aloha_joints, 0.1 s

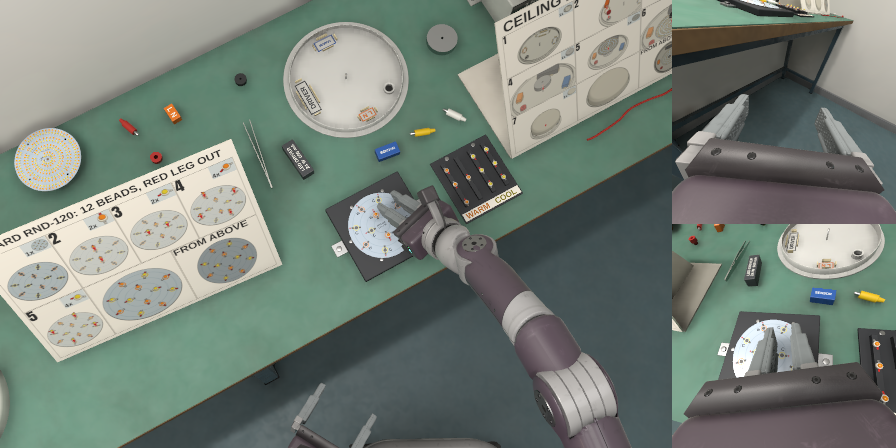R joints -23 32 34 64 91 15 77, 627 117 848, 58 53 -62, 68 -73 0, 22. L joints 70 45 48 124 -91 -70 143, 289 205 738, 82 -51 -26, -53 -85 2, 94. Torso joints 543. Base. Camera 238 216 2218, 25 0 -97, -2 -100 0
[1.230, 0.782, 0.835, 2.157, -1.583, -1.229, 2.497, 1.00, -0.401, 0.566, 0.585, 1.113, 1.583, 0.269, 1.339, 0.24, 0.543, 0.000, 0.000, 0.000]

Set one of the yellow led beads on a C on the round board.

[1.230, 0.782, 0.835, 2.157, -1.582, -1.229, 2.497, 1.00, -0.311, 0.550, 0.578, 1.141, 1.540, 0.338, 1.323, 0.24, 0.543, 0.000, 0.000, 0.000]
